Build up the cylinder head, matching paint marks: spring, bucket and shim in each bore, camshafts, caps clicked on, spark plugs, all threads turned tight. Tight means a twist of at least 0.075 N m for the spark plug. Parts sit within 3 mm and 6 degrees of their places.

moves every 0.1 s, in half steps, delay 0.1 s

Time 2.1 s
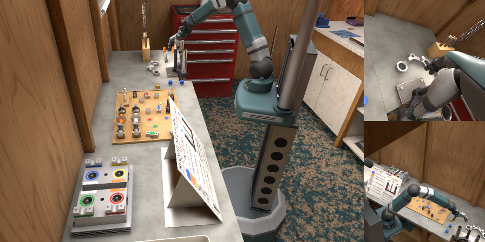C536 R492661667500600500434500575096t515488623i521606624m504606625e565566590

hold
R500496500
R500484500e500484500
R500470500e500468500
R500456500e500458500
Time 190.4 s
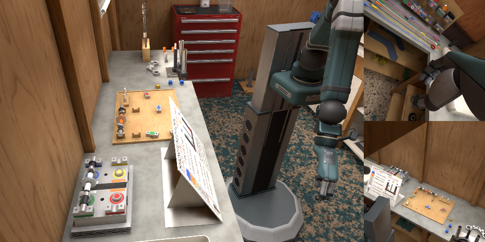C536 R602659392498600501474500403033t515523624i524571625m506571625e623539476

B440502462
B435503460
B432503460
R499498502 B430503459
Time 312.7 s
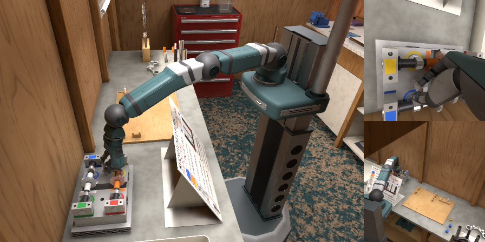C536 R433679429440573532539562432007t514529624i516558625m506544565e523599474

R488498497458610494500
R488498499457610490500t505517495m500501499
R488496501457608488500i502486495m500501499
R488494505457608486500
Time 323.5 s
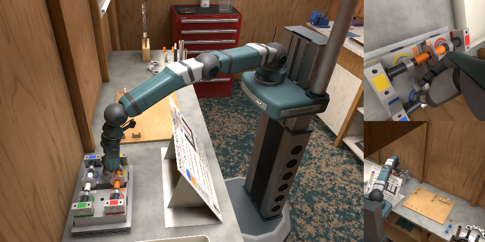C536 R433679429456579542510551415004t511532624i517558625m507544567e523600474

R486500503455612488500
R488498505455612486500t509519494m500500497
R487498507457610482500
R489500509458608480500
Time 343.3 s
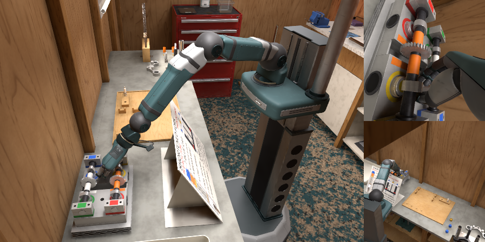C536 R433687429455586522455500411016t515530625i523561626m506563625e525583477

Ri500494500m500495500
Rt500502499i500498499m500499499
Rt500510497i500497498m500498498
hold
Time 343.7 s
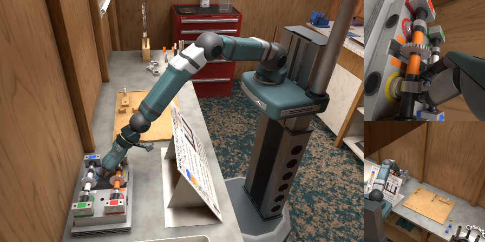C536 R433687429455586522455499411014t515530625i524558626m507560626e525583477

Rt501510498i500497499m500496499
Ri499496499m499495498
Rt501510497m499494498
R498500500497506494500t501511497i499495499
R496498502491516485500t501512497m500494498
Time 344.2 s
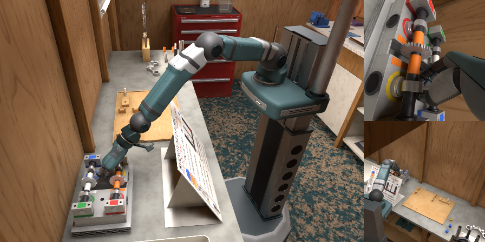C536 R433687429457587522453500411011t515532624i524557625m506560625e525583478

R494498501486526477500t501513496i499495498m500493497
R492498501480534472500t501514496i499494498
R492498501476542472500t502516495i499494498m499492497
R492498503472548471500t503517495i499494498
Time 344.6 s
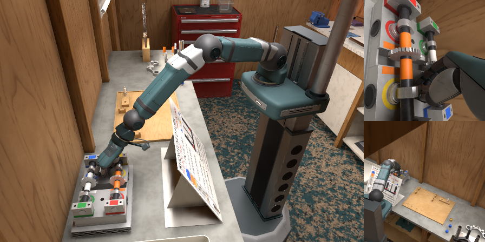C536 R432687429479596518434499425010t513533624i524555625m506560625e523585478

R491498505470550473500t505518494m499491497
R493498505470550477500t506519493m500490496
R493498507472548481500t507520493i499495498m500489496
R495500508473542486500t507521493
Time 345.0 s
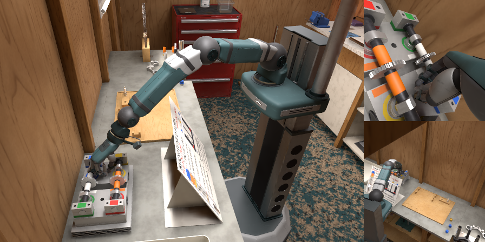C536 R432687429499600500411499454009t512533624i524554625m507560625e522587480

R497500506477534490500t507522492i499495498
R497502506483526492500t508523492m498488495
Rt509524491i498495498m498487494
R498504504498506496500t508519494i499496499m498489496
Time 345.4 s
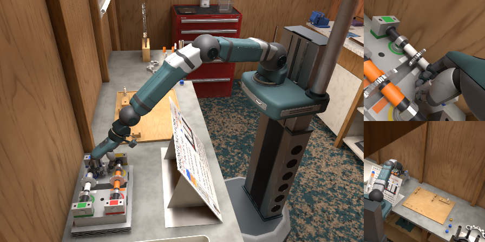C536 R432686429502599487405498470008t511534624i523553624m508561626e522586481

Rt503506499i500499500m499496499
Rt500499500i500501500m500501500
Rt500497500i500503500m500503500
Rt500495500i500505500m500505500
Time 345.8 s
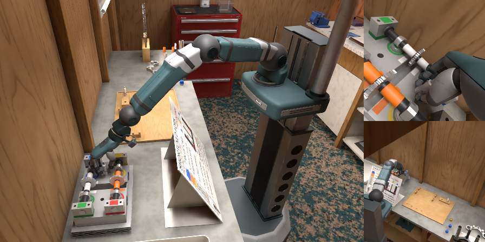C536 R432686429503599487404499471013t510531624i524555625m509562626e522586481

Rt503493500i501512500m499507499
Rt504496500i501513500m498508499
Rt503499500i500511500
Rt502501500i499503501m497507500
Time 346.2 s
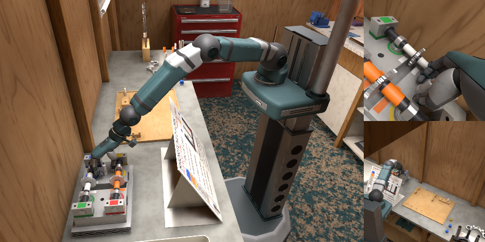C536 R432686429503599487404499471024t513527624i524568625m508564625e522586481

Rt502500500i499499501m498508500
Rt502500500m497508500
Rt502499500
Rm497509500
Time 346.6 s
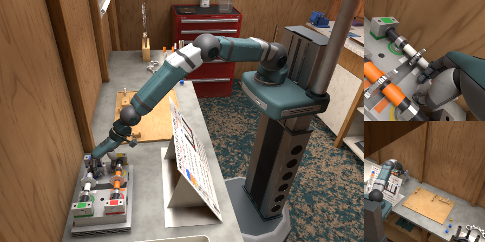C536 R433686429502599487404498470022t515528624i523567626m507565625e522585481

hold
Rm497509501
R492506503500502496500t501498501m497510501
hold
Rt501498501m497510501
Rt500498500
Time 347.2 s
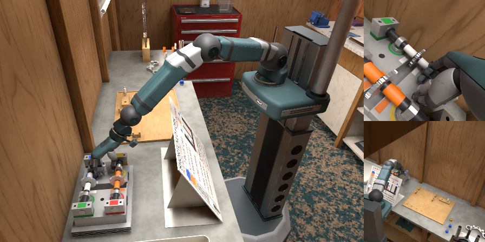C536 R433686429502599487404498471023t516527624i523567626m506565625e522585481

Rm497511501
hold
Rm498512502
hold
Rt499498500
Rm498513502
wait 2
Rm499514502
Rt499499500
hold
Rt499500500
Rm499515502
